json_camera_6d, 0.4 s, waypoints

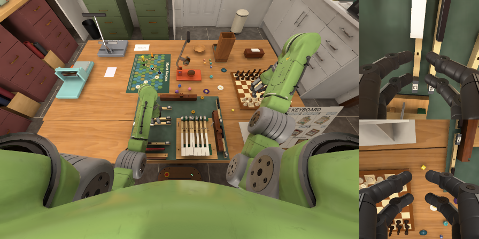R 421 -142 645, -1 45 89, -100 -1 0, 17, tips 18 -17 146, 18 17 147, -18 16 147, -18 -16 147. L -148 -5 779, 0 45 89, -6 -89 45, 17, tips 18 16 147, 18 -17 147, -18 -16 147, -18 16 146. Base. Head 0 63. Camera 1569, 0 -45 -89
{"right": {"position": [0.421, -0.142, 0.645], "rotation": [-0.011, 0.892, -0.451, -1.000, -0.013, -0.002], "gripper": 0.017, "thumb": [0.018, -0.017, 0.146], "index": [0.018, 0.017, 0.147], "middle": [-0.018, 0.016, 0.147], "ring": [-0.018, -0.016, 0.147]}, "left": {"position": [-0.148, -0.005, 0.779], "rotation": [-0.998, 0.052, -0.026, -0.058, -0.892, 0.449], "gripper": 0.017, "thumb": [0.018, 0.016, 0.147], "index": [0.018, -0.017, 0.147], "middle": [-0.018, -0.016, 0.147], "ring": [-0.018, 0.016, 0.146]}, "base": [0.000, 0.000, 0.000], "head": [0.000, 1.101]}

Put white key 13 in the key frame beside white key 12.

{"right": {"position": [0.441, -0.136, 0.636], "rotation": [-0.011, 0.892, -0.453, -1.000, -0.010, 0.004], "gripper": 0.017, "thumb": [0.018, -0.017, 0.146], "index": [0.018, 0.016, 0.147], "middle": [-0.018, 0.016, 0.147], "ring": [-0.018, -0.016, 0.147]}, "left": {"position": [-0.151, 0.003, 0.789], "rotation": [-1.000, 0.005, -0.003, -0.006, -0.893, 0.451], "gripper": 0.017, "thumb": [0.018, 0.015, 0.147], "index": [0.018, -0.016, 0.146], "middle": [-0.018, -0.016, 0.147], "ring": [-0.018, 0.016, 0.146]}, "base": [0.000, 0.000, 0.000], "head": [0.000, 1.098]}
